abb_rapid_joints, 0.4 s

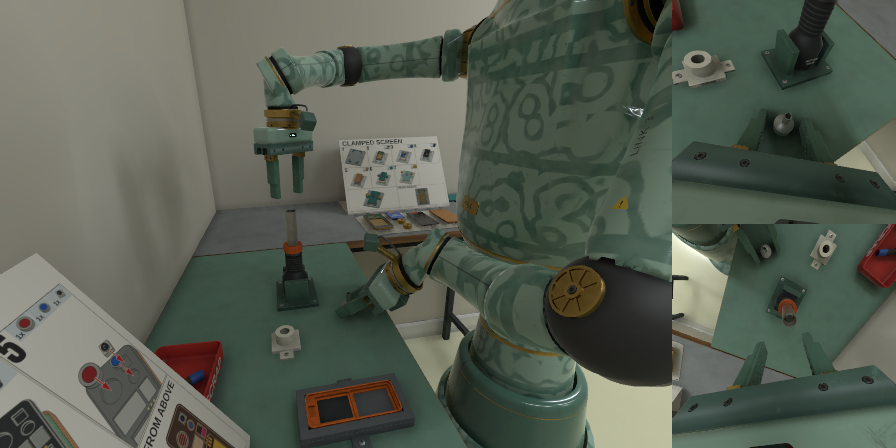R joints 93 25 -98 92 117 -97 139, 481 -93 228, 2 0 -100, 66 75 2, 50. L joints 34 25 -92 104 -2 -69 -82, 365 0 17, 68 -36 -64, -46 -89 0, 46. Torso joints 407. Base. Camera 400 539 374, -2 -94 -33, -100 3 -2
T_ROB_R: MoveAbsJ [93.3,24.9,-98.2,92.5,117.3,-96.9,138.5], vmax, fine, tool0;
T_ROB_R: g_MoveTo 49.9;
T_ROB_L: MoveAbsJ [33.7,25.4,-92.4,103.8,-2.2,-69.2,-82.4], vmax, fine, tool0;
T_ROB_L: g_MoveTo 46.2;
Set_torso [406.9];
Set_base [0.0,0.0,0.0];

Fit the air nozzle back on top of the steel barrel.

T_ROB_R: MoveAbsJ [92.5,40.0,-97.5,104.9,99.2,-91.1,136.1], vmax, fine, tool0;
T_ROB_L: MoveAbsJ [33.7,25.4,-92.4,103.8,-2.2,-69.3,-82.4], vmax, fine, tool0;
Set_base [-0.1,0.0,0.0];
